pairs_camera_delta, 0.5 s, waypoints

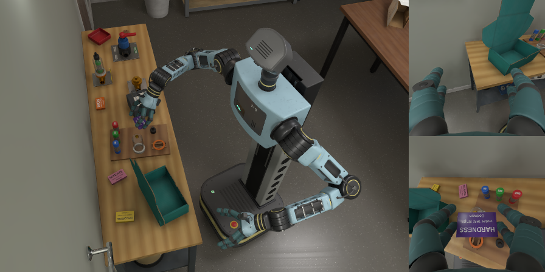R -292 -72 1590, -51 79 34, -45 -58 68, 70, tips 19 -43 131, 19 43 131, -19 44 131, -19 -44 131. L 67 348 1359, -91 24 33, 0 -82 57, 112, tips 19 66 131, 19 -66 131, -19 -66 131, -19 66 131. Base. Camera 1470, 5 -57 -82

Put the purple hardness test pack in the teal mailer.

R: position x=+66 y=+187 z=-80 rotation rx=+8.5 ry=-2.1 rz=-1.7 grip=+1 thumb thumb_x=+0 thumb_y=+0 thumb_z=+0 index index_x=+0 index_y=+0 index_z=+0 middle middle_x=+0 middle_y=-6 middle_z=+0 ring ring_x=+0 ring_y=+7 ring_z=+0 | L: position x=+0 y=+1 z=+0 rotation rx=+0.0 ry=+0.0 rz=+0.1 index index_x=+0 index_y=+0 index_z=+0 middle middle_x=+0 middle_y=+0 middle_z=+0 ring ring_x=+0 ring_y=+0 ring_z=+0 | base forward=+0 left=+0 turn_left=+0.0
